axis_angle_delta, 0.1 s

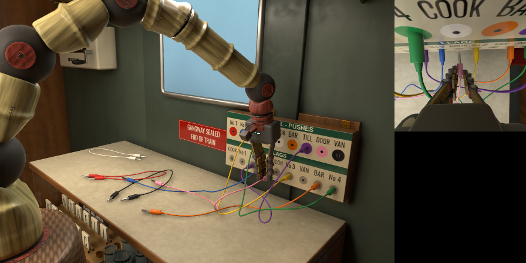R 738 -9 122, 20 7 -98, 34 -94 0, 14. Base. Camera 156 -710 486, 43 87 -25, 90 -44 1

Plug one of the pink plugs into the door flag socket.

position: 0.3 0.2 0.1; rotation: 0.34 0.94 0.00 0.5; gripper: 0.0
base: 0.0 0.0 0.0
